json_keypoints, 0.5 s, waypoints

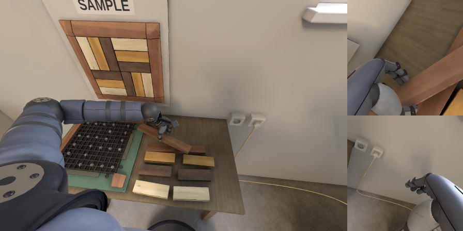R 381 -360 386, 0 0 -100, 100 0 0, 96, tips 15 -12 123, 21 106 124, 4 106 125, -13 107 122, -28 104 102. L 476 245 66, -24 2 -97, -97 7 24, 45, tips 15 -17 124, 24 -76 125, 7 -77 125, -10 -42 57, -22 -41 52. Base. Head 24 47. Camera 123 32 655, 62 28 -73, 41 -91 0
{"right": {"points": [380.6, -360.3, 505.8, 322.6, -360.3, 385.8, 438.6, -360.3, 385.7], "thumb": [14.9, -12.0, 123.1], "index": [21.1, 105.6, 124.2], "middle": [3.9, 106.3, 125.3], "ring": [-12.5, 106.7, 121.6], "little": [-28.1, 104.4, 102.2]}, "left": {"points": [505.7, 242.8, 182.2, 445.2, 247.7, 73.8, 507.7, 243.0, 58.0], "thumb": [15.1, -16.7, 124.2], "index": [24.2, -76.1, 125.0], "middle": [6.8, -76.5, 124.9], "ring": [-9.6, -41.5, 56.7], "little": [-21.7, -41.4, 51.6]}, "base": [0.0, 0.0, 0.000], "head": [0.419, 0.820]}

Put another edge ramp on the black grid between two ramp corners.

{"right": {"points": [380.9, -360.0, 505.7, 322.8, -360.0, 385.7, 438.8, -360.1, 385.7]}, "left": {"points": [474.8, 275.5, 182.4, 425.4, 298.3, 72.5, 469.4, 277.5, 59.9], "thumb": [17.8, -46.7, 116.3], "index": [22.6, -61.6, 122.0], "middle": [6.2, -62.4, 120.8], "ring": [-10.6, -42.4, 55.8], "little": [-21.5, -41.8, 51.2]}, "base": [0.0, 0.0, -0.001], "head": [0.412, 0.824]}
